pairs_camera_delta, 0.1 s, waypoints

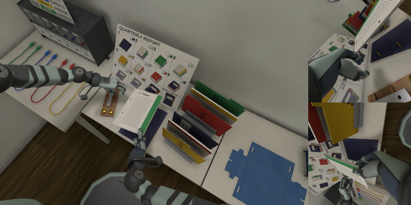R -55 120 701, -8 -92 37, 8 37 93, 1, tips 12 33 105, 19 46 106, 5 47 105, -9 36 47. L -173 -49 844, 33 40 86, -95 14 29, 30, tips 12 -18 104, 20 -61 105, 5 -61 105, -9 -34 55. Base. Camera 841, -2 -42 -91

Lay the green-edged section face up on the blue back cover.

R: position x=-8 y=+23 z=+50 rotation rx=+9.9 ry=+6.9 rz=+5.2 grip=-1 thumb thumb_x=+3 thumb_y=+19 thumb_z=-8 index index_x=-1 index_y=-10 index_z=-4 middle middle_x=+0 middle_y=-7 middle_z=-3 ring ring_x=+0 ring_y=+0 ring_z=+0 | L: position x=+0 y=+0 z=+0 grip=-1 thumb thumb_x=+0 thumb_y=+0 thumb_z=+0 index index_x=+0 index_y=+0 index_z=+0 middle middle_x=+0 middle_y=+0 middle_z=+0 ring ring_x=+0 ring_y=+0 ring_z=+1 | base forward=+0 left=+1 turn_left=+0.0
